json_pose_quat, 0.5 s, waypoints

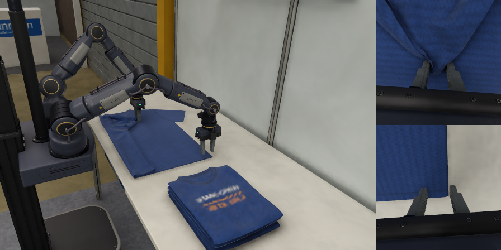R 631 -334 32, 0 0 -100, 100 0 0, 40. L 474 169 17, 0 0 -100, 0 100 0, 30. Base. Camera -25 -1305 733, 44 78 -44, 88 -48 3
{"right": {"position": [0.631, -0.334, 0.032], "rotation": [0.001, 0.706, 0.708, 0.002], "gripper": 0.040}, "left": {"position": [0.474, 0.169, 0.017], "rotation": [0.001, 0.002, -1.000, 0.001], "gripper": 0.030}, "base": [0.000, 0.000, 0.000]}

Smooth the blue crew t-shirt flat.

{"right": {"position": [0.631, -0.334, 0.033], "rotation": [0.000, 0.707, 0.707, -0.002]}, "left": {"position": [0.474, 0.169, 0.016], "rotation": [0.001, -0.002, -1.000, -0.001], "gripper": 0.023}}
